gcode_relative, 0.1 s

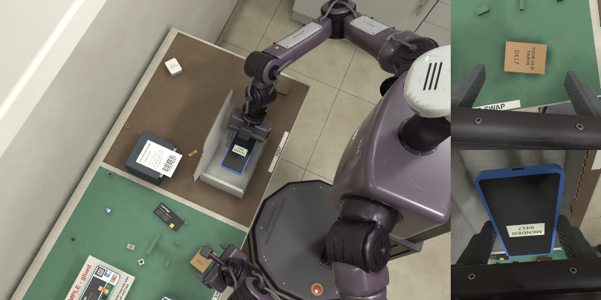R 390 -4 98, 1 42 -91, -100 0 0, 70. L 331 330 89, 41 -10 -90, -24 -97 0, 92. Base. Camera 296 472 1345, 10 -34 -94, -91 -41 5

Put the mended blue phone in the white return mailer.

T1 G91 G1 X2.3 Y0.6 Z-16.0 A-0.1 B0.0 C0.5 S63.0
T2 G91 G1 X3.9 Y-0.9 Z-14.0 A0.4 B0.0 C0.5 S92.0
